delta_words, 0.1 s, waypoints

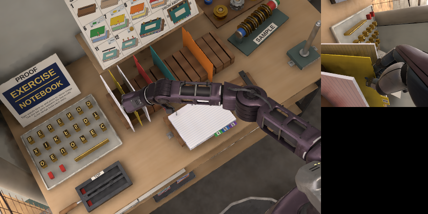R -220 1259 539, -33 79 52, -84 0 -54, 0, tips 13 35 103, 21 43 105, 5 43 104, -9 34 48, -18 35 44. Base. Camera 1413, -8 92 38, 100 9 0

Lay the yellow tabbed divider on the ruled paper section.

R up 80 tipaway 0t504532480i493480489m498485491r501499501l500499500 B500500500
